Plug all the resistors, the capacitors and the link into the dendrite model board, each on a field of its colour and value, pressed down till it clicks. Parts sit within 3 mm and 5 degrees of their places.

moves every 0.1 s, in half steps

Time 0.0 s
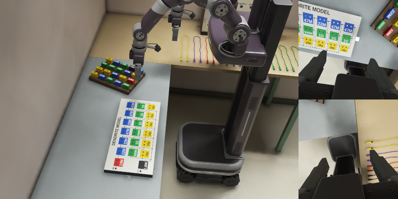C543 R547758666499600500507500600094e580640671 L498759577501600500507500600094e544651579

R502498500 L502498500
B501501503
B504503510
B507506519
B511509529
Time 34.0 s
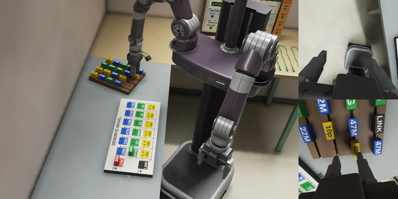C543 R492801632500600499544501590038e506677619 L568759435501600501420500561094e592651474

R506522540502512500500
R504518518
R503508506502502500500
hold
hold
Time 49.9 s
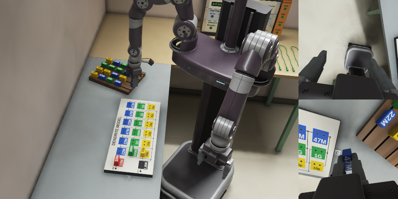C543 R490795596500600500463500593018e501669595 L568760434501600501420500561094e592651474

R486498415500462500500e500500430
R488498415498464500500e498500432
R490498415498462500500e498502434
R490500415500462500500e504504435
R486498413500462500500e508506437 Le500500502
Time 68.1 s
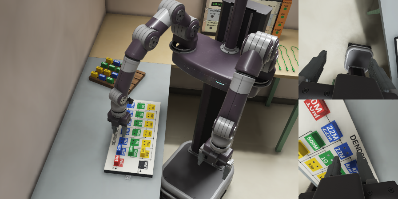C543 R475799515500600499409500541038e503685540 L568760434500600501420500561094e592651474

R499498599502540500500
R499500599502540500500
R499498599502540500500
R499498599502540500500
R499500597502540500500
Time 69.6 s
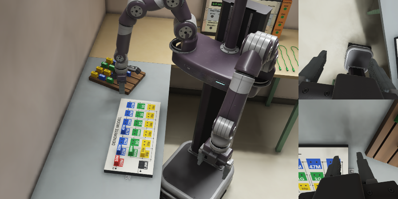C543 R474799592500600499496501600038e494675589 L568760434501600501420500561094e592651474

R499500599502540500500
R501498598502540500500
R501498598502540500500
R499502597502540500500
R498506593502538500500
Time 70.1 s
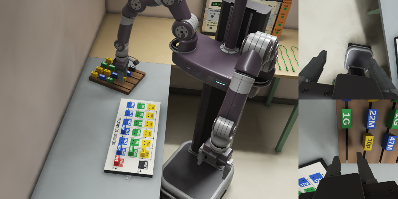C543 R474800616500600499529501596038e496677607 L568760434500600501420500561094e592651474

R500512586502534500500
R502518564502526500500
R501524536502514500500
R501516516502506500500
hold
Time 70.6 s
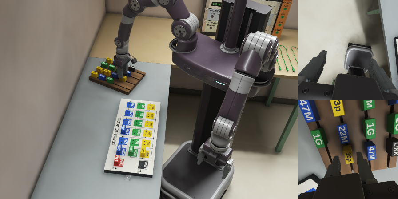C543 R474805630501600500548500588038e496683616 L568760435501600501420500561094e592651474

hold
R502498500
hold
R502506500
R504520500
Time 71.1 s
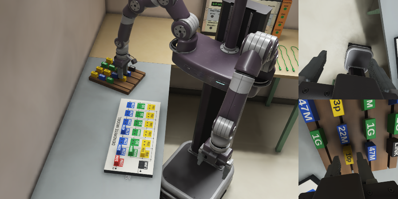C543 R474806629501600500548500588038e496684616 L568760434501600501420500561094e592651474

R506530499
R506526499
R502516500
hold
hold
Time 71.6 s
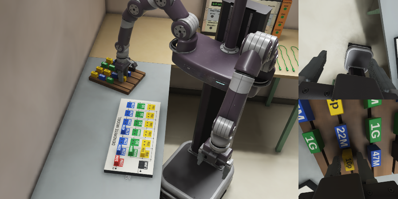C543 R474811629500600500548500588038e495689617 L568760435501600501420500561094e592651474

hold
hold
R502498502500500502462
hold
hold
hold
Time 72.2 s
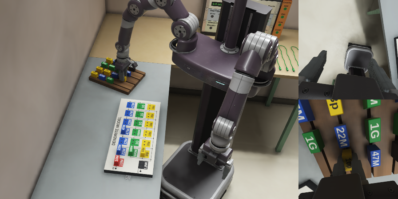C543 R474811629500600500548500588018e495689617 L568760434501600501420500561094e592651474

R502492500
R502472500
R504452496500494500500
R507438489500480500500
R512436475498470498500
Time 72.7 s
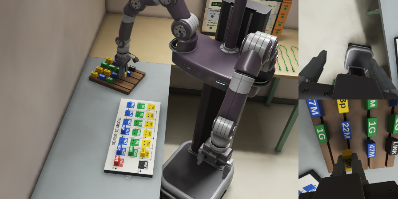C543 R475800628499600501539500592018e497680615 L568760435501600501420500561094e592651474

R518450454498464498500
R522470436500462500500
R525486427500462500500
R527494425498462500500
R527498425498462500500
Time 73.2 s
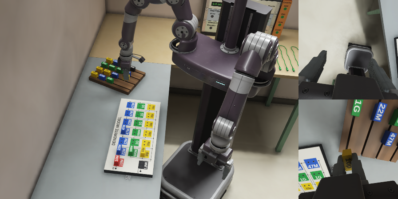C543 R480795610500600500505500600018e499671604 L568760434501600501420500561094e592651474

R527500425498462500500
R527500427498464498500
R527498425500464498500e507494445
R525498425500462500500e511496443
R527498425498462500500e521500444 Le500500498
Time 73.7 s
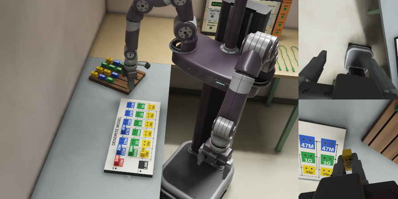C543 R487795590500600501471499596018e500669590 L568760434501600501420500561094e592651474

R527500425498462500500e521498444
R527500425498462500500e519500442
R525500425498462500500e519500442
R525498423498462500500
R525498423500462500500
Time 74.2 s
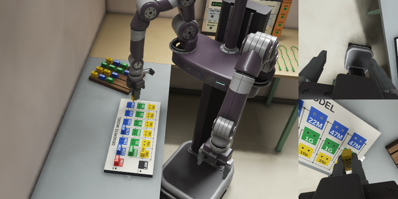C543 R493795571500600500443500582018e505669574 L568760434501600501420500561094e592651474

R525498425500462500500
R525498425498462500500
R527500425498462500500
R527500425500464498500
R525498425500464498500
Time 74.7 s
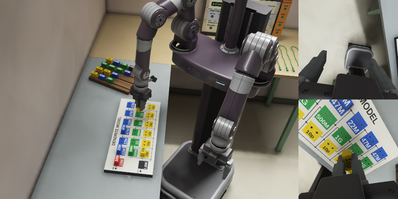C543 R500795549500600501416500555018e511670559 L568760434501600501420500561094e592651474

R525498423498462500500
R527502425498462500500
R525506425498462498500
R524516430498462498500
R521532440498464500500
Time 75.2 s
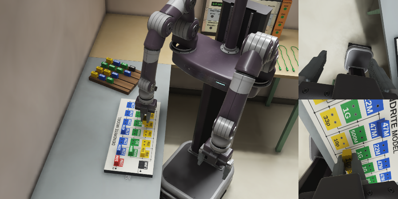C543 R506797532500600500403500526018e518673546 L568760434501600501420500561094e592651474

R516540456498470500500
R508538479498482500500
R501528494498492500500
hold
R500502502
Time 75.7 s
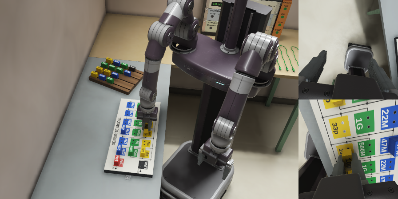C543 R507805525500600500401500511018e518681541 L568760434500600501420500561094e592651474

hold
hold
R500500502
R500504502
R498508502
R498510500e500514504 Le500500498
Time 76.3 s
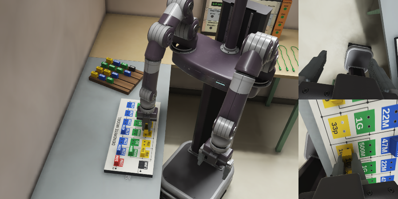C543 R507806526500600500401500511018e518682541 L568760434500600501420500561094e592651474

R500508500
R502508502
R500508502
R500510502
R502510502
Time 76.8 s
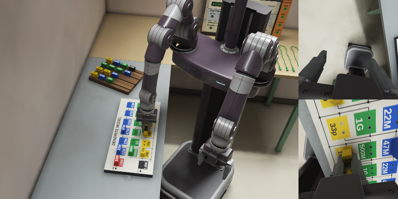C543 R507809525500600500401500511018e518684541 L568760434500600501420500561094e592651474

R502512502
R500512502
R500514502
R500516502
R500520502
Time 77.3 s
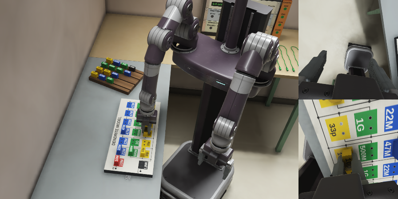C543 R507810525500600500401500511018e518686541 L568760434500600501420500561094e592651474

R500520502
R500520502
R500526502
R498500500
R500500502
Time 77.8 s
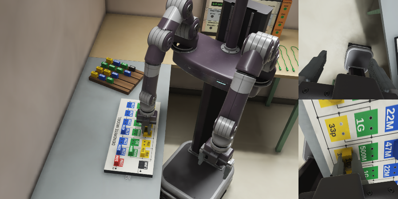C543 R507811525500600500401500511018e518687540 L569760435500600501420500561094e592651474

hold
hold
hold
hold
R500500502500500500520
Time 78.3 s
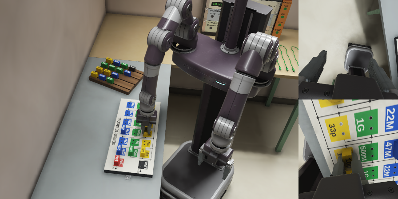C543 R507811525500600500401500511018e518686540 L568760434500600501420500561094e592651474

hold
hold
hold
hold
R502486502500502500500
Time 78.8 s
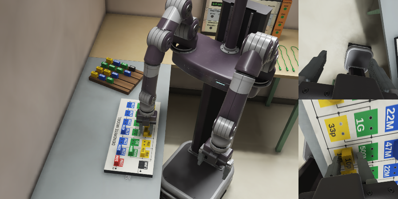C543 R507811526500600500401500511038e518687540 L568760434500600501420500561094e592651474

R502466502500506500500
R498452518500516500500
R490448543500528500500
R484462566500536500500
R483480580500540500500
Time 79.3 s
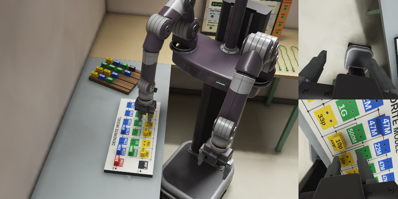C543 R505800536500600499406500533038e517676547 L568760434500600501420500561094e592651474

R482492584502540500500
R480496584502540500500
R482500586500540500500
R482500586500538500500e463498552 Le500502498
R482500586500540500500e453496553 Le498502500
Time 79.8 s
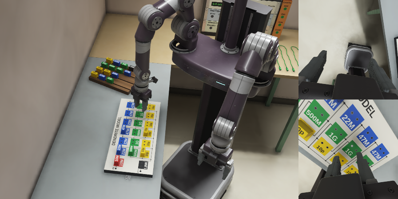C543 R499799558500600500423500564038e508673561 L568760434500600501420500561094e592651474

R482500586500540500500e447498555 Le500502500
R482500584500540500500e450500563 Le502502500
R482500584500540500500e462500570
R482500584502540500500e475502575
R482498584502540500500
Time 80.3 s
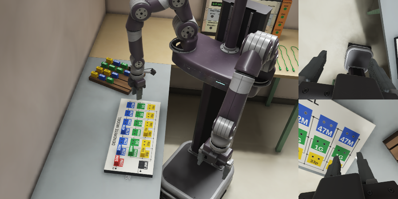C543 R494799581500600499452501588038e497673579 L568760434501600501420500561094e592651474

R482498584502538500500
R484500584502540502500e487502576 Le500502500
R481500582502540502500e485502574
R481500582500540500500e488502571
R480500584500540500500
